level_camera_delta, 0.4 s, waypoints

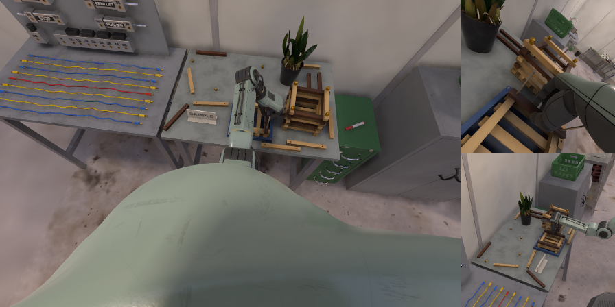R 170 803 598, -5 100 2, 100 5 -4, 12, tips 21 43 148, 28 75 148, 4 73 147, -14 48 79. Base. Camera 878, 0 90 44, 100 0 0

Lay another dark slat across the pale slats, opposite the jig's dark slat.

R500500500500499501504t500498500i500502500m500502500r500500500 B500500500
